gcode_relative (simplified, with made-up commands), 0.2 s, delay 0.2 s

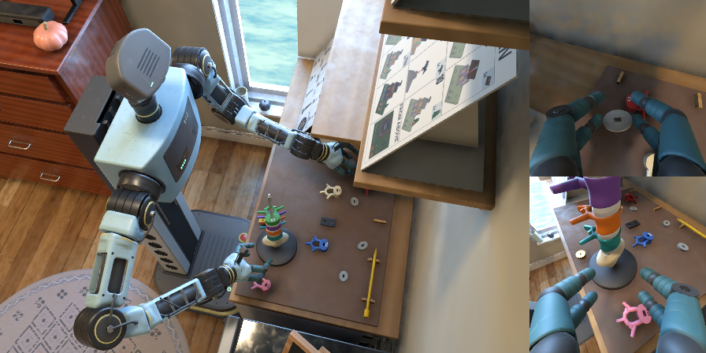R 337 -170 878, 38 66 -64, 87 -50 0, 58, tips 19 -37 131, 19 37 131, -19 37 131, -19 -37 131. L 569 237 859, 73 28 -63, 35 -94 -1, 33, tips 19 25 131, 19 -25 131, -19 -28 132, -19 28 132. Base. Camera 589 -631 2257, -19 47 -87, 97 24 -8

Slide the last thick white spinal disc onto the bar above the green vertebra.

T1 G91 G1 X0.0 Y0.0 Z0.0 A0.0 B0.0 C0.0 S58.1
T2 G91 G1 X-23.3 Y-38.2 Z22.2 A0.0 B1.6 C-11.3 S33.1
T2 M100 (middle) 0.0 1.2 -0.8
T2 M100 (ring) 0.0 -1.1 0.0
